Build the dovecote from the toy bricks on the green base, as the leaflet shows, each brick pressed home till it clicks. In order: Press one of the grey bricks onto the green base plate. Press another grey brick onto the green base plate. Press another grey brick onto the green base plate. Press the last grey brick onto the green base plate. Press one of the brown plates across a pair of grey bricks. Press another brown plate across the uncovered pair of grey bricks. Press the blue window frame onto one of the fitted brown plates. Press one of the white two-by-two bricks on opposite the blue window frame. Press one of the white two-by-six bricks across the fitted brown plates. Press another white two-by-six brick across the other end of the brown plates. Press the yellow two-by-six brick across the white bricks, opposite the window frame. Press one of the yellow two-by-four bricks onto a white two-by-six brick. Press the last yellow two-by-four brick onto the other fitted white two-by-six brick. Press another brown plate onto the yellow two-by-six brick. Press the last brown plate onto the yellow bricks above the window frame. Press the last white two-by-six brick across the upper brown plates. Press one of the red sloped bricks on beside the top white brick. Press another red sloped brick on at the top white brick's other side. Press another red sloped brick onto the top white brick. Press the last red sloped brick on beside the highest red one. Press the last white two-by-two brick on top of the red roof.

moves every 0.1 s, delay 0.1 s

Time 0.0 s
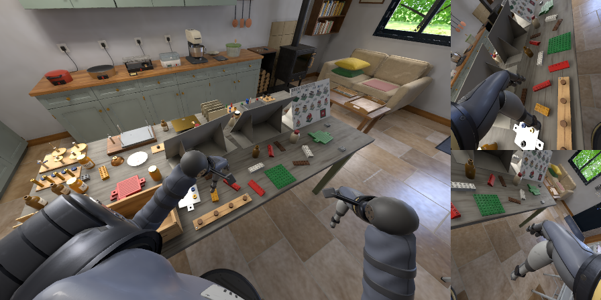C546 R593629303500600500547500588096t515488623i521606624m504606625r487607622l472604602e580632221 L495629334500600500453500412096t515512623i521394624m504394625r487393622l472396602e430632282 E528545

hold
L500492500
L500480500
L500468500
L501460500e515488539
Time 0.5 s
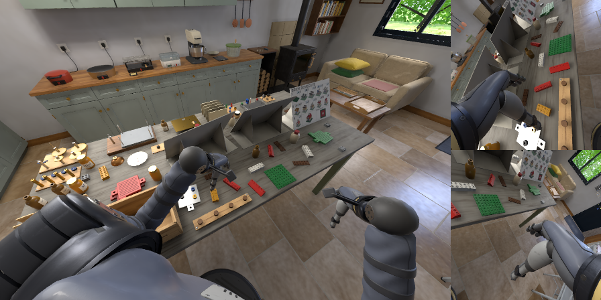C546 R593629303500600500547500588096t515488623i521606624m504606625r487607622l472604602e580632221 L495624334500600500453500412096t515512623i521394624m504394625r487393622l472396602e432631285 E528545

L502457500e490466561
L501458501500501500500e468444571
L498459501e466434564
L498460500e477436551
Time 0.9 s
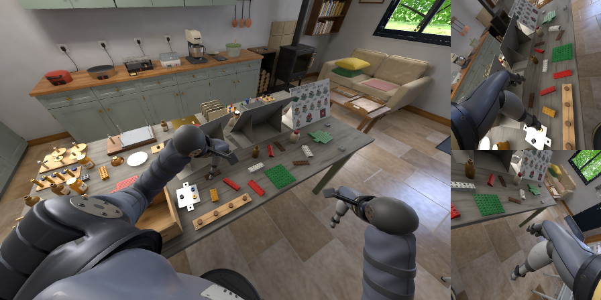C546 R593629303500600500547500588096t515488623i521606624m504606625r487607622l472604602e580632221 L495606334499600501452501412096t515512623i521394624m504394625r487393622l472396602e429617308 E528545

L500463499e486446537
L501469499e493456525
L500478499e496469515
L499489500e498485506
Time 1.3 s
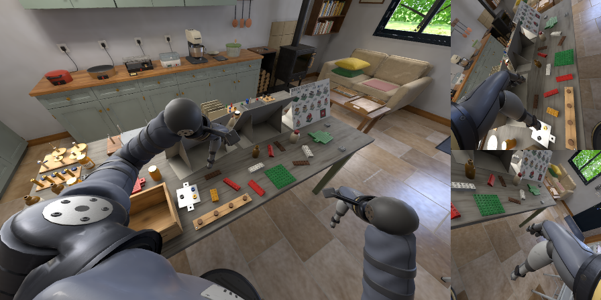C546 R593629303500600500547500588096t515488623i521606624m504606625r487607622l472604602e580632221 L495590334499600501452500412096t515512623i521394624m504394625r487393622l472396602e421591326 E528545

Le500496501
hold
L501501500500499500500
hold
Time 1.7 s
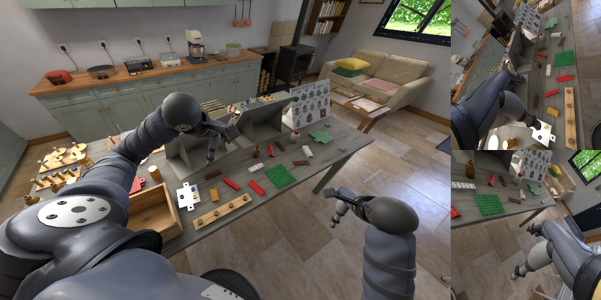C546 R593629303500600500547500588096t515488623i521606624m504606625r487607622l472604602e580632221 L495590334500600500453500412096t515512623i521394624m504394625r487393622l472396602e422591327 E528545

hold
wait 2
L500499500500501500500
L502497501e499494503
L505493502500502501500e500488507
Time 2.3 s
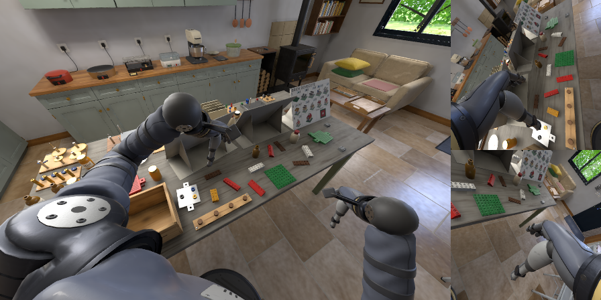C546 R593629303500600500547500588096t515488623i521606624m504606625r487607622l472604602e580632221 L495590334500600500452500412096t515512623i521394624m504394625r487393622l472396602e422590327 E528545

L507489504500504501500e502483508
L509485505501505501500e502479510
L510482506501505501500e502474511
L510479507501505501500e501469511
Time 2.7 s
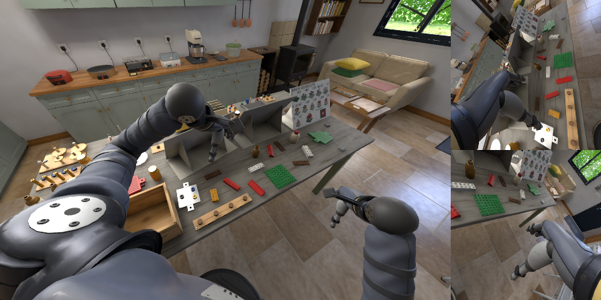C546 R593629303500600500547500588096t515488623i521606624m504606625r487607622l472604602e580632221 L499584336498600501448500415096t515512623i521394624m504394625r487393622l472396602e423581332 E528545

L510477507500505501500e499465509
L508476507500504500500e498464506
L507474507500503500500e497464505
L505474507500502499500e496467503
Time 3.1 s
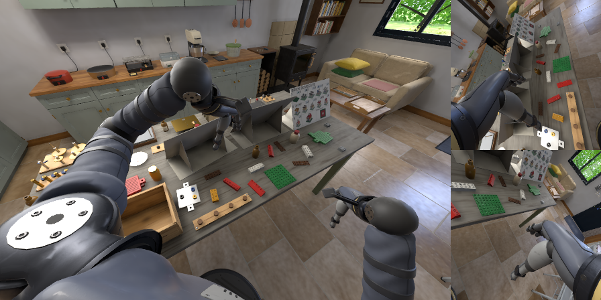C546 R593629303500600500547500588096t515488623i521606624m504606625r487607622l472604602e580632221 L502575339497600501442499418096t515512623i521394624m504394625r487393622l472396602e422566335 E528545

L504474507e496468501
Re500500500 L502476506499501499500e494470498
L500478505499500498500e494475497
L500482503e493481497
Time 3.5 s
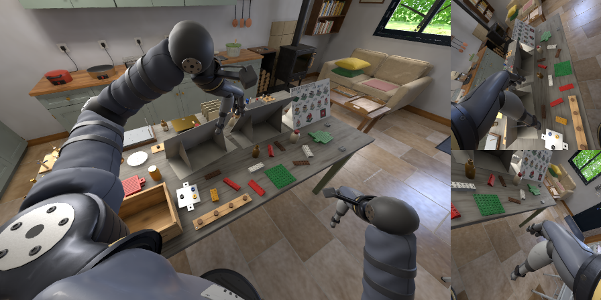C546 R593628303500600500547500588096t515488623i521606624m504606625r487607622l472604602e580632221 L504565341498600501441499419096t515512623i521394624m504394625r487393622l472396602e421555335 E528545

L500486502e496486498
L500491502500500499500e497491498
hold
hold
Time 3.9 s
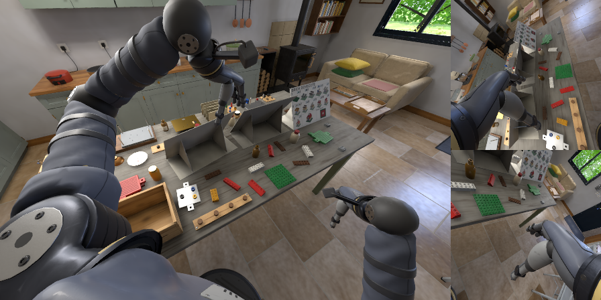C546 R593629303500600500547500588096t515488623i521606624m504606625r487607622l472604602e580632221 L504559343500600500441500419096t515512623i521394624m504394625r487393622l472396602e419549334 E528545

hold
hold
hold
E511498
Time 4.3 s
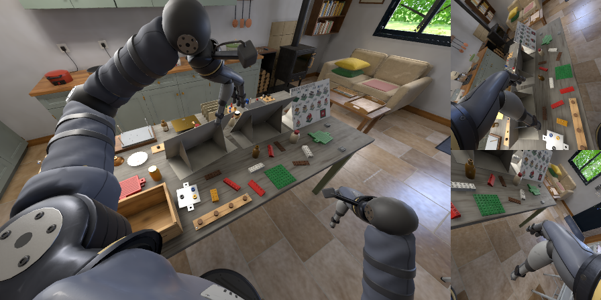C546 R593629303500600500547500588096t515488623i521606624m504606625r487607622l472604602e580632221 L504559343500600500441500419096t515512623i521394624m504394625r487393622l472396602e419549334 E528545

E537494
E571488
E603483
E622480
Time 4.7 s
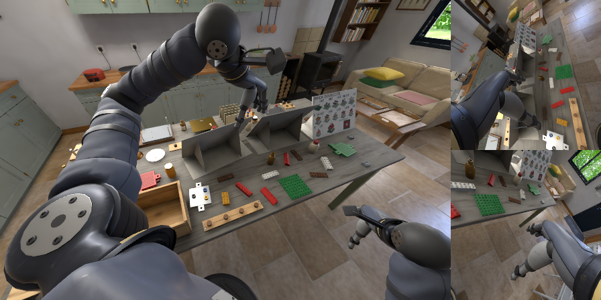C544 R608630279500600500567500575096t515488623i521606624m504606625r487607622l472604602e576633202 L531560338500600500424500435096t515512623i521394624m504394625r487393622l472396602e446550350 E542543

E626480
E612482
E584487
hold
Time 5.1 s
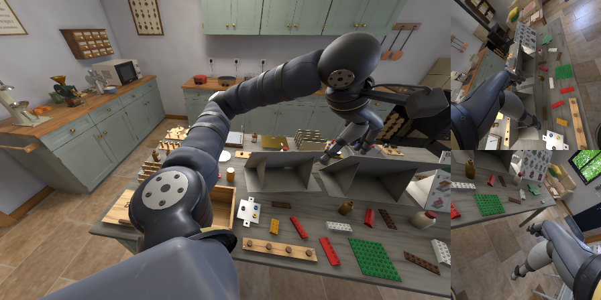C539 R620631222500600500594500534096t515488623i521606624m504606625r487607622l472604602e555635169 L579562311500600500402500479096t515512623i521394624m504394625r487393622l472396602e510552360 E570539

hold
hold
hold
hold
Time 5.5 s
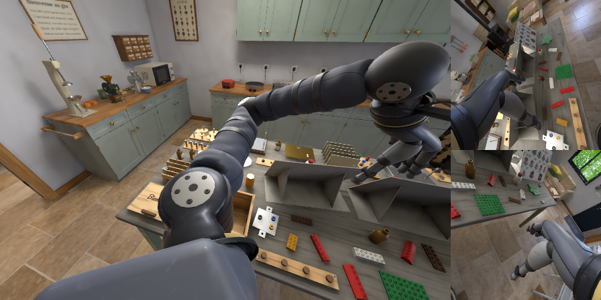C538 R619632212500600500596500527096t515488623i521606624m504606625r487607622l472604602e551635165 L586562304500600500401500486096t515512623i521394624m504394625r487393622l472396602e520552359 E575538

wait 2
R498482498500499500500
R497465497500498500500
R497460496500498500500
R497463496500498500500e531485500
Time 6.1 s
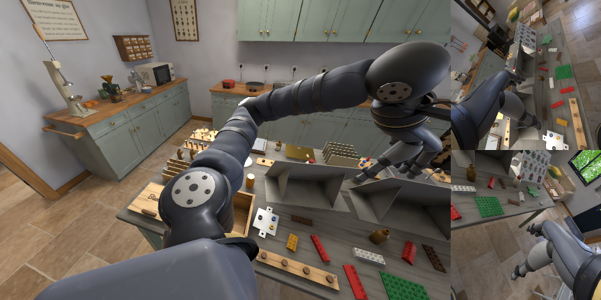C538 R618622212500600500596500529096t515488623i521606624m504606625r487607622l472604602e558632167 L586562304500600500401500486096t515512623i521394624m504394625r487393622l472396602e520552359 E575538

R497462497500497500500e542471472
R497455497500497500500e556446442
R496446494500497501500e559426436 L500499499
R494442491500497501500e549420450
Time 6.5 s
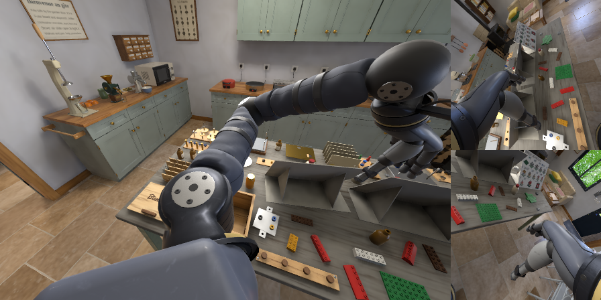C538 R617604210501600499594499533096t515488623i521606624m504606625r487607622l472604602e579611149 L586562304500600500401500486096t515512623i521394624m504394625r487393622l472396602e520552359 E575538

R494439492501497501500e536424466
R494438495501497501500e526429476
R494439495501497501500e519434486
R495445495501497501500e512443489
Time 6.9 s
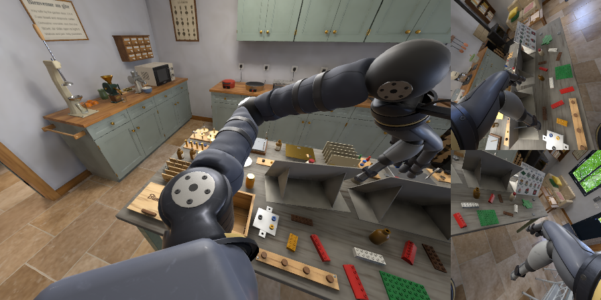C538 R615578207501600499593500537096t515488623i521606624m504606625r487607622l472604602e592581138 L586562304500600500401500486096t515512623i521394624m504394625r487393622l472396602e520552359 E575538

R496453495501497501500e507453493
R498469496e503469497
R499487498500499500500e500487497
Re500498500
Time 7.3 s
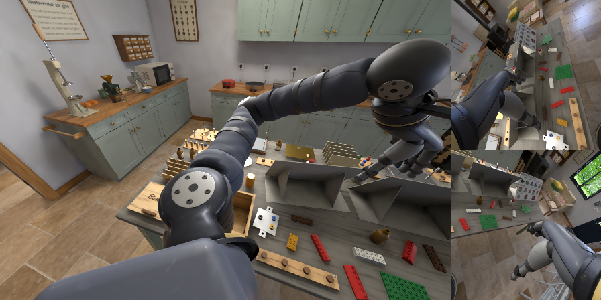C538 R613561206500600500592500540096t515488623i521606624m504606625r487607622l472604602e594567136 L586562304500600500401500486096t515512623i521394624m504394625r487393622l472396602e520552359 E575538

R500500501
hold
hold
hold
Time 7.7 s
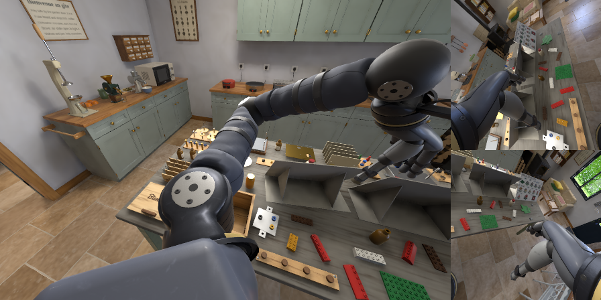C538 R613561206500600500592500540096t515488623i521606624m504606625r487607622l472604602e594567137 L586562304500600500401500486096t515512623i521394624m504394625r487393622l472396602e520552359 E575538

E497500
E481501
E454503
E421505
E390507
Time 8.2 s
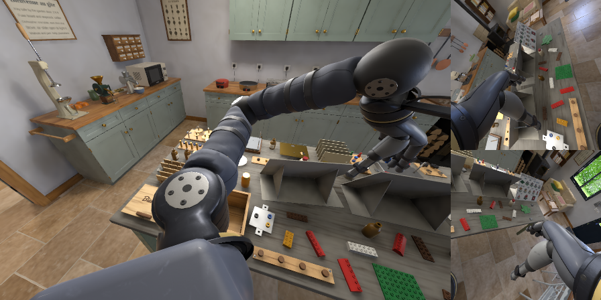C539 R614561213500600500589500546096t515488623i521606624m504606625r487607622l472604602e600567143 L580562310500600500402500480096t515512623i521394624m504394625r487393622l472396602e511552360 E571538

E366509
E351511
E347511
E353510
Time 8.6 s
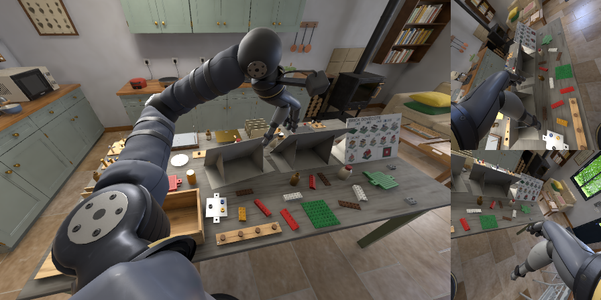C541 R606560272500600500554500584096t515488623i521606624m504606625r487607622l472604602e628566204 L528561339500600500425500434096t515512623i521394624m504394625r487393622l472396602e444551348 E541540

E370509
E397507
E431505
hold
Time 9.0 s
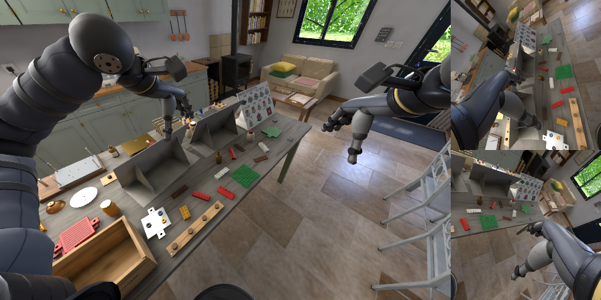C543 R564559323500600500499500600096t515488623i521606624m504606625r487607622l472604602e620565278 L463560336500600500474500403096t515512623i521394624m504394625r487393622l472396602e387550297 E507542

hold
hold
hold
hold
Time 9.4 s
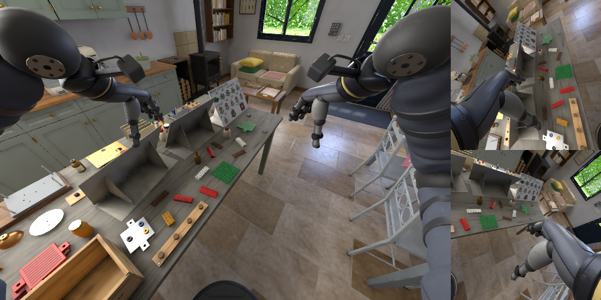C544 R551559330500600500486500599096t515488623i521606624m504606625r487607622l472604602e613565293 L449560330500600500486500401096t515512623i521394624m504394625r487393622l472396602e379550282 E500543

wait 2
B500500501
B500500504
B500500508
B500500513
B500500517
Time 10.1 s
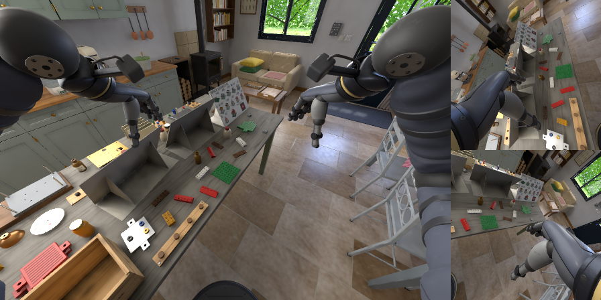C544 R551559330500600500486500599096t515488623i521606624m504606625r487607622l472604602e612565294 L449560330500600500486500401096t515512623i521394624m504394625r487393622l472396602e378550281 E500543

B500500522
L499500499 B500500526
R499500500 B500500530
B500500533
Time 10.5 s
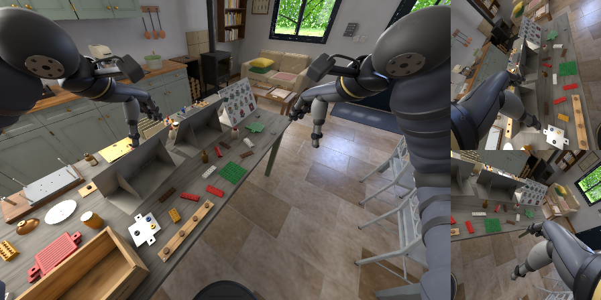C544 R551559330500600500486500599096t515488623i521606624m504606625r487607622l472604602e612565294 L449560330500600500486500401096t515512623i521394624m504394625r487393622l472396602e378550280 E500543

B500500537
B500500541
B500500545
B500500549
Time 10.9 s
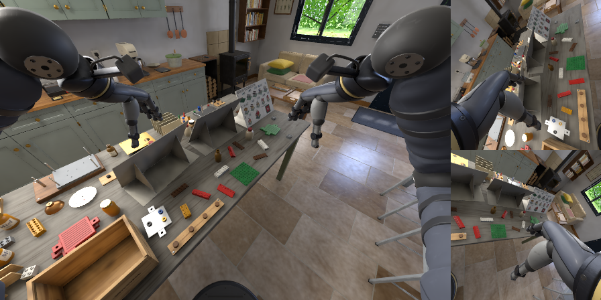C544 R551559330500600500486500599096t515488623i521606624m504606625r487607622l472604602e611565295 L449560330500600500486500401096t515512623i521394624m504394625r487393622l472396602e377550280 E500543

B500500553
B500500556
B500500559
B500500562
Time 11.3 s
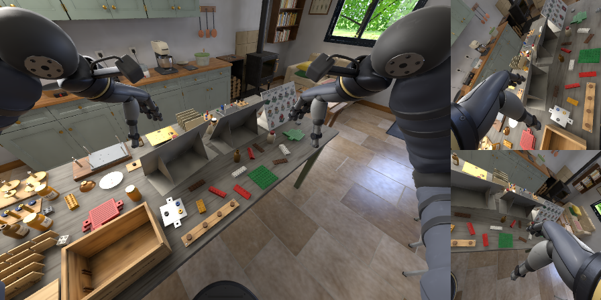C544 R551559330500600500486500599096t515488623i521606624m504606625r487607622l472604602e613565293 L449560330500600500486500401096t515512623i521394624m504394625r487393622l472396602e379550282 E500543

R499500500 L499500499 B500500566
B500500569
B500500571
B500500573
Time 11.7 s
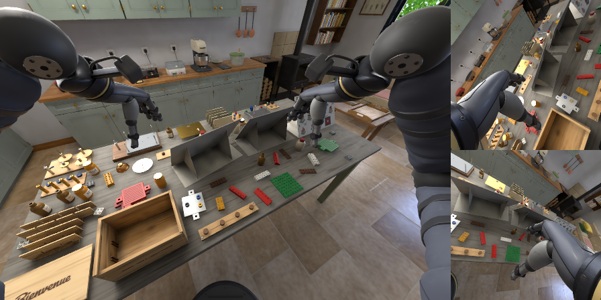C544 R551559330500600500486500599096t515488623i521606624m504606625r487607622l472604602e610565296 L449560330500600500486500401096t515512623i521394624m504394625r487393622l472396602e377550278 E500543

B500500576
B500500578
B500500580
B500500582
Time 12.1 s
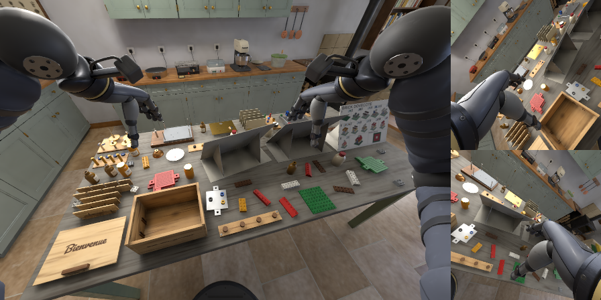C544 R551559330500600500486500599096t515488623i521606624m504606625r487607622l472604602e610565297 L449560330500600500486500401096t515512623i521394624m504394625r487393622l472396602e376550278 E500543

B500500584
B500500585
B500500586
B500500587
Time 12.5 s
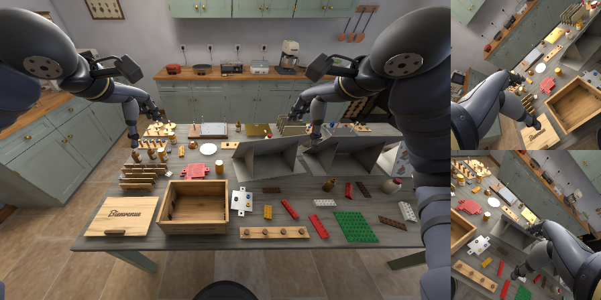C544 R551559330500600500486500599096t515488623i521606624m504606625r487607622l472604602e610565297 L449560330500600500486500401096t515512623i521394624m504394625r487393622l472396602e376550278 E500543

B500500588
B500500589
B500500589
B500500590
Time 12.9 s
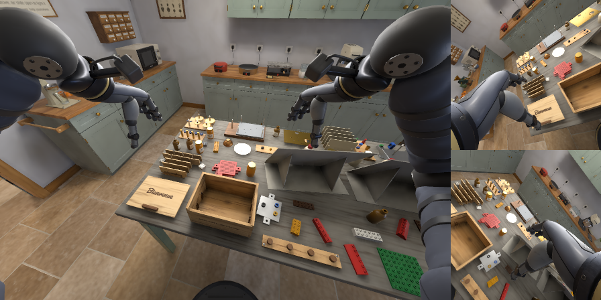C544 R551559330500600500486500599096t515488623i521606624m504606625r487607622l472604602e610565297 L449560330500600500486500401096t515512623i521394624m504394625r487393622l472396602e376550277 E500543

B500500590
B500500589
B500500588
B500500588
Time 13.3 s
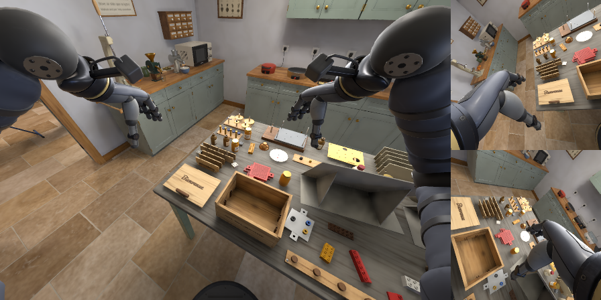C544 R551559330500600500486500599096t515488623i521606624m504606625r487607622l472604602e613565293 L449560330500600500486500401096t515512623i521394624m504394625r487393622l472396602e378550282 E500543

B500500587
B500500586
B500500584
B500500583
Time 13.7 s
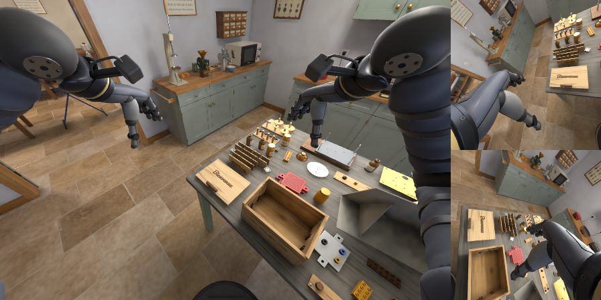C544 R551559330500600500486500599096t515488623i521606624m504606625r487607622l472604602e610565297 L449560330500600500486500401096t515512623i521394624m504394625r487393622l472396602e376550278 E500543

B500500581
B500500580
B500500577
B500500575
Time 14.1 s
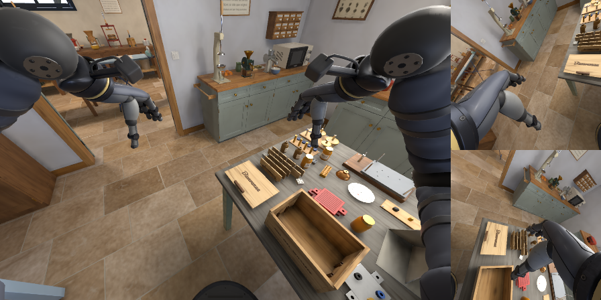C544 R551559330500600500486500599096t515488623i521606624m504606625r487607622l472604602e610565296 L449560330500600500486500401096t515512623i521394624m504394625r487393622l472396602e377550278 E500543

B500500572
B500500569
B500500566
B500500564
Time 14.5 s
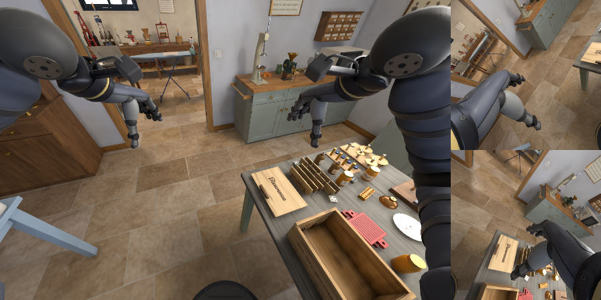C544 R551559330500600500486500599096t515488623i521606624m504606625r487607622l472604602e611565296 L449560330500600500486500401096t515512623i521394624m504394625r487393622l472396602e377550279 E500543

B500500561
B500500558
B500500554
L501499500 B500500550
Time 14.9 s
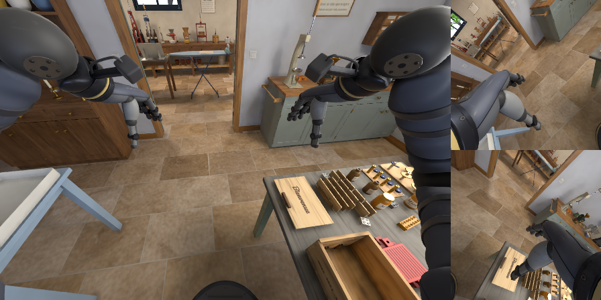C544 R551559330500600500486500599096t515488623i521606624m504606625r487607622l472604602e613565293 L449560330500600500486500401096t515512623i521394624m504394625r487393622l472396602e379550282 E500543

R501500499 B500500546
B500500543
B500500539
B500500535
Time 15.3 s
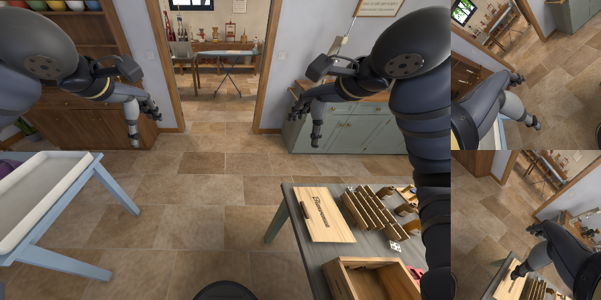C544 R551559330500600500486500599096t515488623i521606624m504606625r487607622l472604602e613565293 L449560330500600500486500401096t515512623i521394624m504394625r487393622l472396602e379550282 E500543

B500500531
B500500528
L501500500 B500500523
B500500519
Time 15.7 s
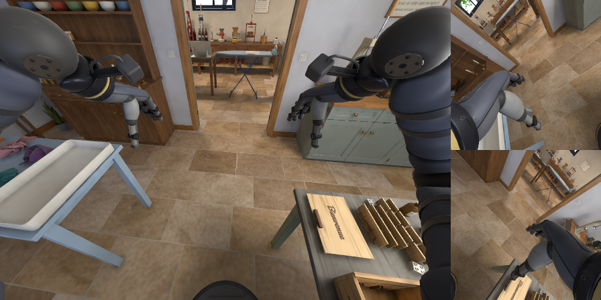C544 R551559330500600500486500599096t515488623i521606624m504606625r487607622l472604602e613565293 L449560330500600500486500401096t515512623i521394624m504394625r487393622l472396602e379550282 E500543

R501500500 B500500514
R502500499 L501500500 B500500510
B500500505
hold
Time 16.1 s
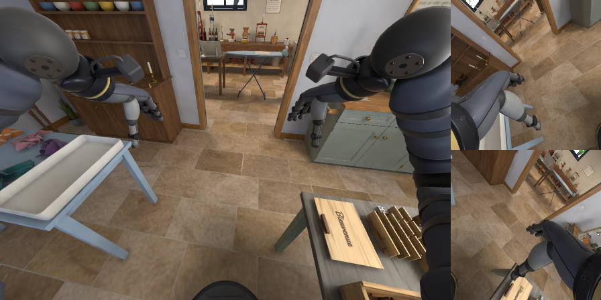C544 R551559330500600500486500599096t515488623i521606624m504606625r487607622l472604602e613565293 L449560330500600500486500401096t515512623i521394624m504394625r487393622l472396602e379550282 E500543

R500500500
hold
hold
B501500500
B505500499
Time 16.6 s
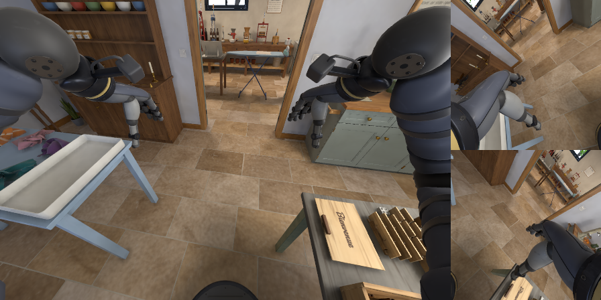C544 R551559330500600500486500599096t515488623i521606624m504606625r487607622l472604602e613565293 L449560330500600500486500401096t515512623i521394624m504394625r487393622l472396602e379550282 E500543

B513500499
B521500498
B528500496
B535500495
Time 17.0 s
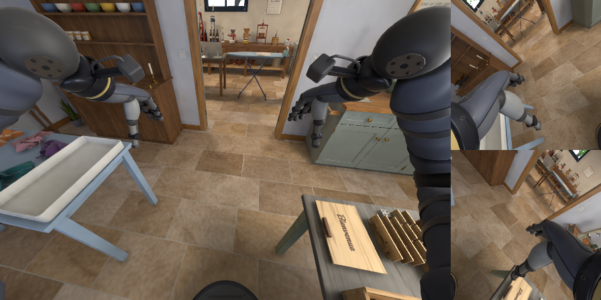C543 R551559330500600500486500599096t515488623i521606624m504606625r487607622l472604602e613565295 L449559330500600501486501401096t515512623i521394624m504394625r487393622l472396602e379550285 E500543

B542500495
B549500494
B554500493
B559499492
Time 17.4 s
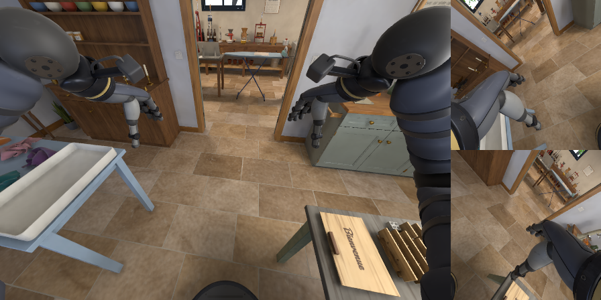C543 R551559330500600500486500599096t515488623i521606624m504606625r487607622l472604602e613565297 L449559330500600501486501401096t515512623i521394624m504394625r487393622l472396602e379550286 E500543

B563499492
B566499493
B569500494
B571500492
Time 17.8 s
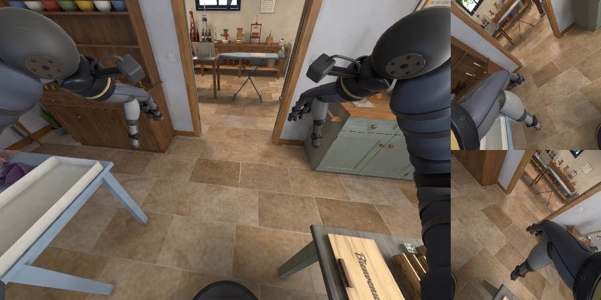C544 R551559330500600500486500599096t515488623i521606624m504606625r487607622l472604602e613565297 L449560330500600500486500401096t515512623i521394624m504394625r487393622l472396602e379550286 E500543

B572499491
B572499490
B571499492
B569500493
